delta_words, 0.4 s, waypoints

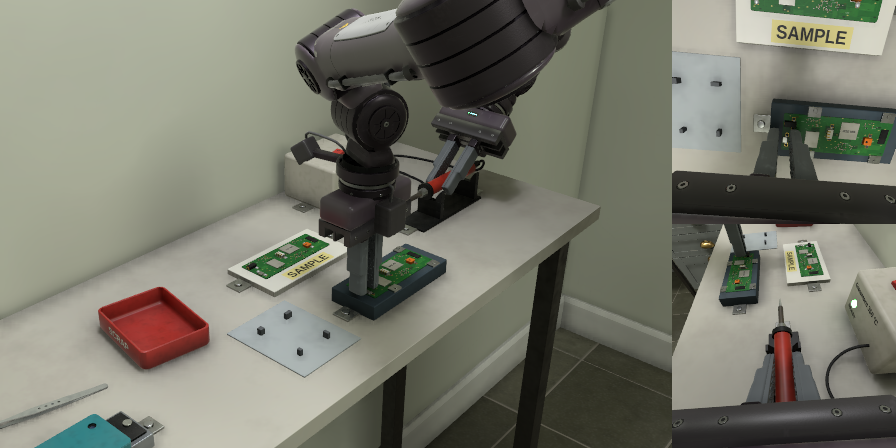R 160 510 1126, -51 63 -59, -76 0 65, 18. L 40 521 867, 0 100 0, 65 0 76, 11. Base. Camera 1358, 1 46 89, 100 -1 0

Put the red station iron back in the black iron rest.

R left 6 up 30 near 20 cw 1 tipright 1 close 18 L left 56 up 16 near 32 tipaway 0 open 59 B500500500
